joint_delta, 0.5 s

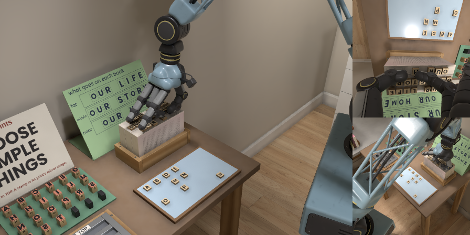R joints 38 39 31 111 -19 35 -71, 666 -113 920, 4 14 -99, 29 95 14, 16, tips 0 -20 157, 30 124 157, 0 19 161, -30 122 160. Torso joints 533. Camera 131 787 1608, 40 -73 -56, -88 -47 -2

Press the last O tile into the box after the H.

R453446503576507465559502t500499501i500499500m500500499r500505496
